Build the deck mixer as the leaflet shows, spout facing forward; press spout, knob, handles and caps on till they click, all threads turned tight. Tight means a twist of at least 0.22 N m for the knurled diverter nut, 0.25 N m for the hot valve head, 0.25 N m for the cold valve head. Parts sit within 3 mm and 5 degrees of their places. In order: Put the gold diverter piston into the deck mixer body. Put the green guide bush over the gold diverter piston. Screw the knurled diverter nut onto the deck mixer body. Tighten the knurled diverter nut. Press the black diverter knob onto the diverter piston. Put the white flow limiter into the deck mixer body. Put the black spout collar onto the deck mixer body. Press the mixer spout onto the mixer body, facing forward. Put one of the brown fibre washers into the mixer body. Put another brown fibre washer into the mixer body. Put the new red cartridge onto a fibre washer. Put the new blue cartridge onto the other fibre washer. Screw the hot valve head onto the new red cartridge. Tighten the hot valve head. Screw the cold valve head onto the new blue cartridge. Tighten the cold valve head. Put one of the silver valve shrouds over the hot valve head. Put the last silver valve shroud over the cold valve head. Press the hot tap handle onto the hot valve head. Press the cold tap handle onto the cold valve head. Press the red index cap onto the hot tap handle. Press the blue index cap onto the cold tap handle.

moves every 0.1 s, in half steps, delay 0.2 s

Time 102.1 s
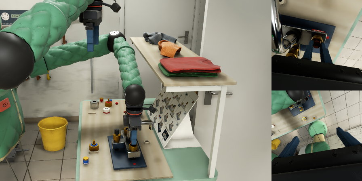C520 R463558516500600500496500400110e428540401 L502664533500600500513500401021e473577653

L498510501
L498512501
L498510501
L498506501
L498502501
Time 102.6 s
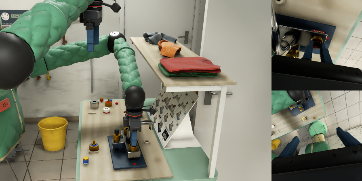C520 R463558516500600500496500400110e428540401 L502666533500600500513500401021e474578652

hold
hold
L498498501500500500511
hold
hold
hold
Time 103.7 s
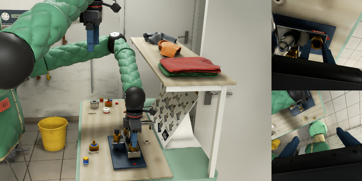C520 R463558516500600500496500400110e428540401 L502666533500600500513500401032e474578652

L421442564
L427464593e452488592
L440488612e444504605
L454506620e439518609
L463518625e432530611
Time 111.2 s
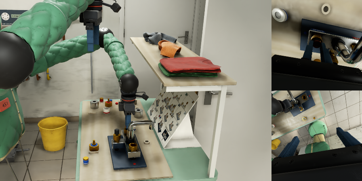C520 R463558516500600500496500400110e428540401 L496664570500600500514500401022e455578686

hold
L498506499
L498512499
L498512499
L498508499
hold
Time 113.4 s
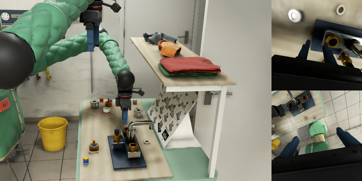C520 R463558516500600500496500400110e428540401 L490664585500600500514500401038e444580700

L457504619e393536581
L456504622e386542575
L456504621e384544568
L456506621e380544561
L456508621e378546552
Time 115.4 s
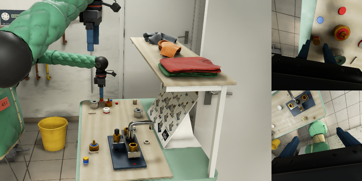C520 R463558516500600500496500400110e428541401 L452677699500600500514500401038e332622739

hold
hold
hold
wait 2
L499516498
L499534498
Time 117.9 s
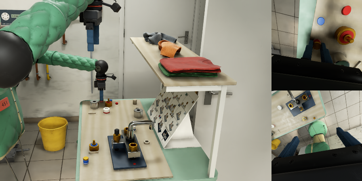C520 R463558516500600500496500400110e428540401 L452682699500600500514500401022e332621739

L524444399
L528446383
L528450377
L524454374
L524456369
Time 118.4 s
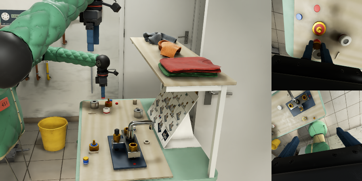C520 R463558516500600500496500400110e428541401 L457669680500600500514500401022e346615741

L523460371e628442483
L525464372e631434478
L526464368e641430466
L526468368e642428456
L526472368
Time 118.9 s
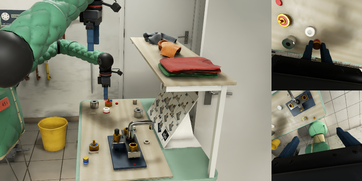C520 R463558516500600500496500400110e428540401 L464659647500600500514500401022e377601738

L526474368
L527474366e641440423
L529478367e639442411
L529480367e632450405
L530484369e623458401
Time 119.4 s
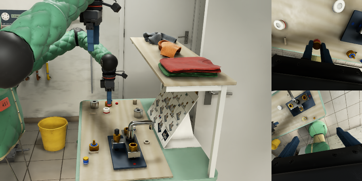C520 R463558516500600500496500400110e428540401 L472652609500600501514501401022e420580719

L531486367e616462394
L533488368e610470386
L534490368e606478381
L538496371e596484380
L540500370e591492375
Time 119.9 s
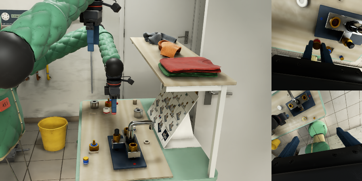C520 R463558516500600500496500400110e428540401 L479649578500600500514500401022e444571697

L546508372e583500374
L551516377
L557532398
L562542418
L551544454
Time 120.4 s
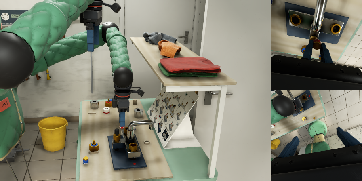C520 R463558516500600500496500400110e428540401 L490651544500600501514501401022e465568665

L535534487e519526472
L517516505e509518492
Le506512495
hold
hold
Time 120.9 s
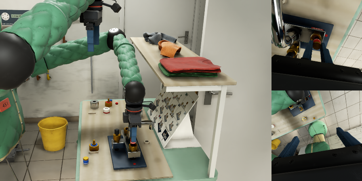C520 R463558516500600500496500400110e428539402 L502660532500600500514500401022e473573652

hold
hold
L498498506
L500498508
hold
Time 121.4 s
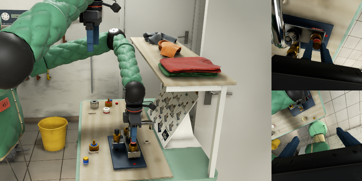C520 R463558515500600500496500400110e428540401 L502661532500600500514500401022e473574652

hold
L498498501
hold
L498500501
L498506501
L498512501
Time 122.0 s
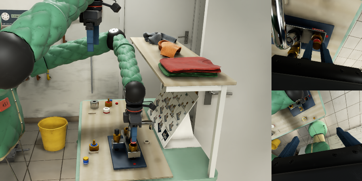C520 R463558515500600500496500400110e428540401 L502661533500600500514500401022e473574652

L498514501
L499512502
L499512502
L498514501
L498510501
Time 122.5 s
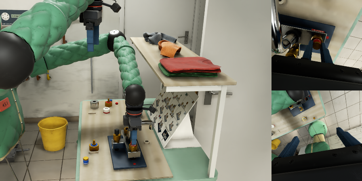C520 R463558516500600500496500400110e428540401 L502665533500600500514500401022e473576652

L498506501
hold
hold
hold
hold
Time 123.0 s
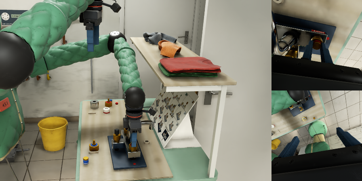C520 R463558516500600500496500400110e428540401 L502667533500600500514500401022e474577652

hold
hold
L498496501
hold
hold
L498498501500500500510
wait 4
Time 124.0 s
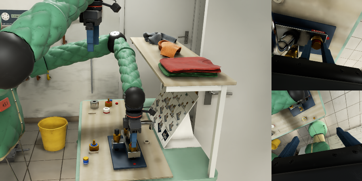C520 R463558516500600500496500400110e428540401 L502667533500600500514500401032e474578652

L498488501
L497474503500500500505e499492496
L471472498e499490498
L431482492e499490498
L400502487e502496494
L389522486e506506487
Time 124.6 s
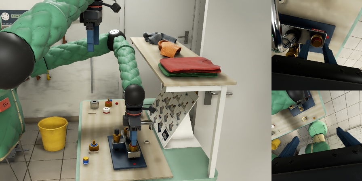C520 R463558516500600500496500400110e428540401 L500664533500600500514500401037e473575652

L386536485e511518482
L389542486e514520473
L390542484e517522470
L392538485e517520463
L403528488
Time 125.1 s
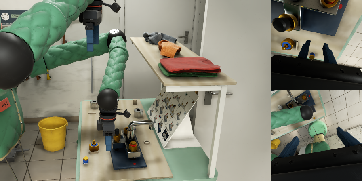C520 R463558515500600500496500400110e428540401 L472670529500600500514500401037e474574648

L429516492
L457504496
L483500501
hold
hold
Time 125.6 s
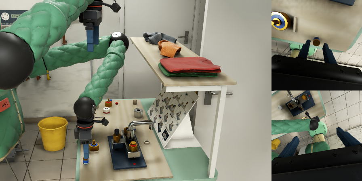C520 R463558515500600500496500400110e428540401 L451677526500600500514500401037e477577640

L498500501
L498518499
L498534501
L498530501
L499514502
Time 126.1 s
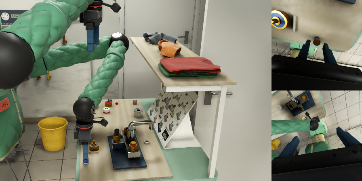C520 R463558516500600500496500400110e428540401 L451678526500600500514500401037e478578640

hold
hold
L498498501500500500482
hold
hold
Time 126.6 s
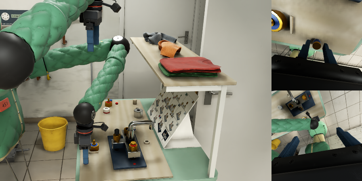C520 R463558516500600500496500400110e428540401 L451683526500600500514500401037e479581640

hold
hold
L499498502498500499496
hold
hold
hold
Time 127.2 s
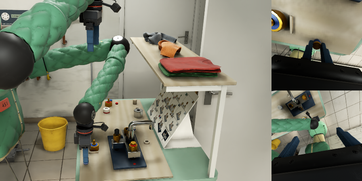C520 R463558515500600500496500400110e428540401 L451683526500600500514500401023e479581640

L498484501e498490499
L500468508
L518458537
L542458569
L554454593
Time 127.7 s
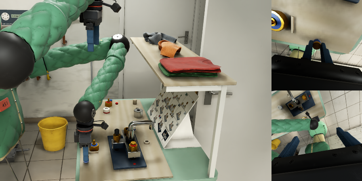C520 R463558515500600500496500400110e428539401 L451680526500600500514500401023e478579641

L555450604e443478615
L558446607e436478611
L562448602502500499500
L572452596
L583458587
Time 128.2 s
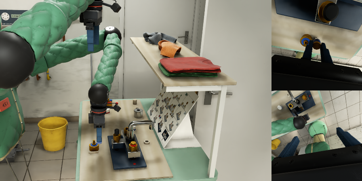C520 R463558516500600500496500400110e428540401 L465668549500600499514499401023e465573669

L596472572e467508549
L598488550e491512516
L583498524e507512498
L555502506e514512487
L524502497e512506487
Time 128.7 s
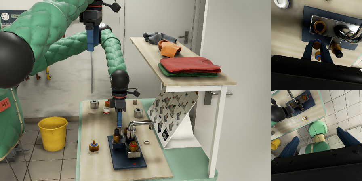C520 R463558516500600500496500400110e428540401 L488660570500600500514500401023e453573687

Le509506490
L499496498
hold
L498498499
hold
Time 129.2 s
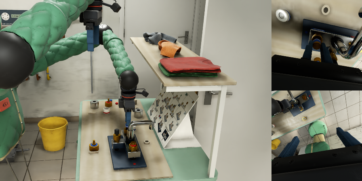C520 R463558516500600500496500400110e428540401 L496660570500600500514500401023e454574686

hold
L497498497
hold
hold
hold
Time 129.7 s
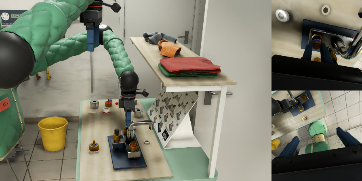C520 R463558516500600500496500400110e428540401 L496661570500600500514500401023e454574686

L498504499
L498512499
L498514499
L498512499
L498514499
L498514499
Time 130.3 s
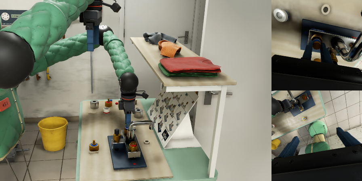C520 R463558516500600500496500400110e428540401 L496663570500600500514500401023e455575685

L498510499
L498506499
L498502499
hold
hold
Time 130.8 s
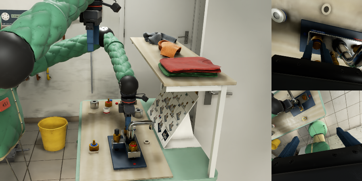C520 R463558516500600500496500400110e428540401 L496667570500600500514500401023e456577685

L498498499500500500510
hold
hold
hold
L496490499
L496476499
